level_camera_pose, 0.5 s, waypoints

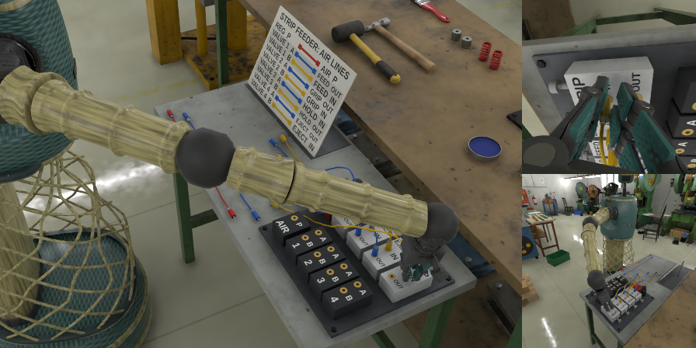R 351 1224 978, -3 96 28, -100 -1 -8, 14. Base. Camera 2052, 0 69 73, 100 0 0
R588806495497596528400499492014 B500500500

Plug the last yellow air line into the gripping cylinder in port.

R588810494497596527400499492000
